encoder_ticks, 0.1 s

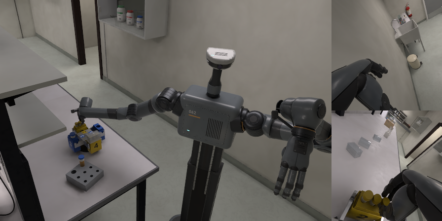R joints -15 46 62 45 0 -61 61, -24 -891 157, -1 -2 -100, -61 -79 2, 18, tips 16 28 123, 25 62 125, 6 63 124, -14 42 57. L joints 54 93 -8 114 93 -96 39, 504 336 657, 0 0 -100, -100 0 0, 96, tips 17 13 122, 29 -106 123, 6 -107 125, -18 -107 121. Torso joints 915. Base. Camera 1189 210 1238, -79 -31 -53, -40 91 6
1877,2570,2759,2555,2053,1356,2746,18,16,28,123,25,62,125,6,63,124,-14,42,57,2659,3105,1951,3347,3102,956,2488,96,17,13,122,29,-106,123,6,-107,125,-18,-107,121,915,0,0,2048

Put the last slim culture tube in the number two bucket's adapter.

1867,2535,2775,2661,2040,1285,2743,38,16,17,124,26,75,125,6,75,125,-14,41,61,2656,3106,1953,3346,3102,958,2486,96,17,13,122,29,-106,123,6,-107,125,-18,-107,121,915,0,0,2048
